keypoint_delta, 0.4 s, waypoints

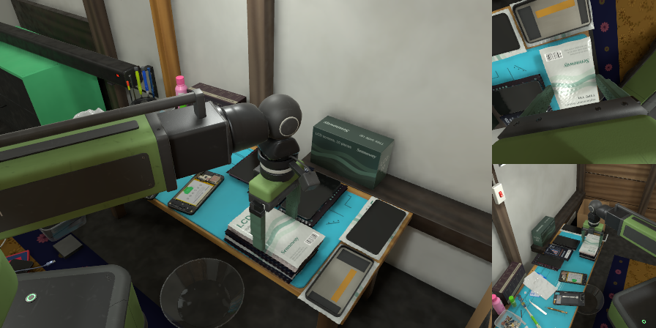R 42 574 542, 0 100 0, -65 0 -76, 99. Camera 635, -2 61 80, 100 3 0

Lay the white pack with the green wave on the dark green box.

R500483500497500496503500503
